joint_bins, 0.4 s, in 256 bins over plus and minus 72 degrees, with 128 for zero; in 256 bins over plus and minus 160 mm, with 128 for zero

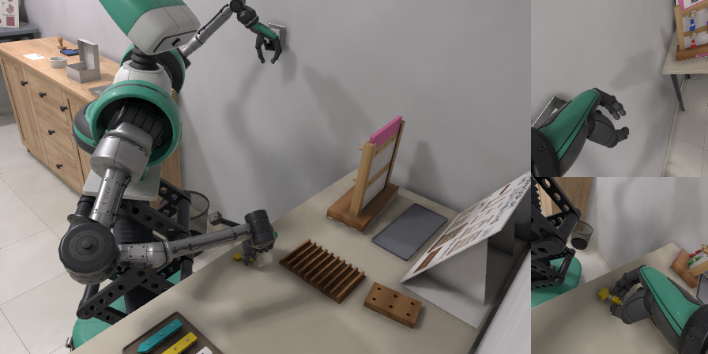R joints -28 58 24 123 96 -75 -56, 308 -292 17, -12 8 -99, 34 94 3, 19, tips 15 30 124, 24 64 125, 6 64 126, -10 40 66, -21 39 59. L joints 27 74 22 112 79 -95 14, 445 424 331, 6 -2 -100, -100 5 -6, 21, tips 15 -29 124, 24 -65 125, 7 -65 125, -10 -40 66, -22 -39 59. Torso joints 230. Base. Camera 192 -1067 738, 16 84 -52, 99 -14 6

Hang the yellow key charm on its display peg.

128 128 127 128 128 128 128 29 128 132 128 128 124 128 128 125 128 128 128 128 128 128 128 128 128 128 128 128 128 128 55 128 128 128 128 128 128 128 128 128 128 128 128 128 128 128 128 128 128 128
